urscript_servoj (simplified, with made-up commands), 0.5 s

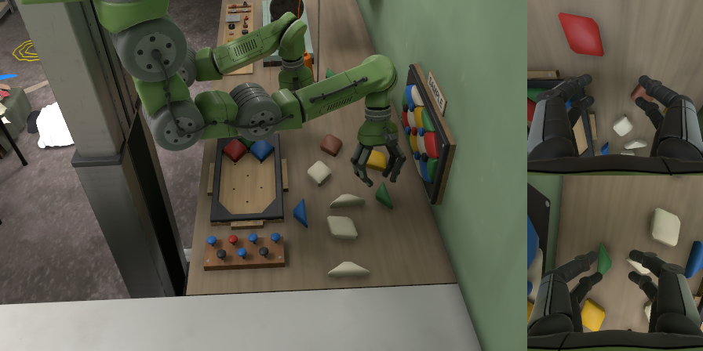R joints -24 4 59 33 117 127 -38, 533 -85 864, 3 -33 -95, -97 -23 5, 43, tips 18 -31 147, 18 28 147, -18 28 147, -18 -29 147. L joints 0 -43 55 100 130 135 -50, 359 199 870, 10 -1 -100, 100 1 10, 66, tips 18 41 147, 18 -41 147, -18 -41 147, -18 41 146. Torso joints 734. Base. Camera 301 -971 1704, -4 73 -68, 100 0 -6
right: servoj([-0.4105, 0.0736, 1.0235, 0.5725, 2.0379, 2.2101, -0.6571])
right: rq_move(167)
right: set_thumb([0.018, -0.031, 0.147])
right: set_index([0.018, 0.028, 0.147])
right: set_middle([-0.018, 0.028, 0.147])
right: set_ring([-0.018, -0.029, 0.147])
left: servoj([0.0062, -0.7472, 0.9574, 1.7444, 2.2681, 2.3556, -0.8701])
left: rq_move(122)
left: set_thumb([0.018, 0.041, 0.147])
left: set_index([0.018, -0.041, 0.147])
left: set_middle([-0.018, -0.041, 0.147])
left: set_ring([-0.018, 0.041, 0.146])
set_torso([0.734])
set_base([0.000, 0.000, 0.0000])

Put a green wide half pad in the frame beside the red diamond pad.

right: servoj([-0.4030, 0.2114, 0.8478, 0.5432, 2.0338, 2.1399, -0.4394])
right: rq_move(171)
right: set_thumb([0.018, -0.028, 0.147])
right: set_index([0.018, 0.029, 0.147])
right: set_middle([-0.018, 0.029, 0.147])
right: set_ring([-0.018, -0.030, 0.147])
left: servoj([0.0031, -0.7491, 0.9555, 1.7484, 2.2684, 2.3532, -0.8660])
left: rq_move(121)
left: set_ring([-0.018, 0.040, 0.146])
